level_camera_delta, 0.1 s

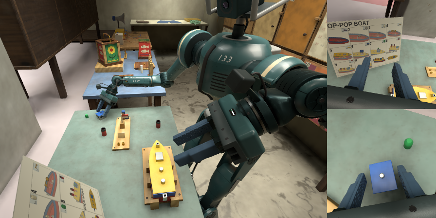R -354 603 885, -43 77 -46, -74 0 68, 57. L 37 236 235, -83 56 0, 1 1 100, 40. Base. Camera 1441, 1 54 84, 100 -2 0

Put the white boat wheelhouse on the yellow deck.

R500515500500500500500 L500500500 B500500500
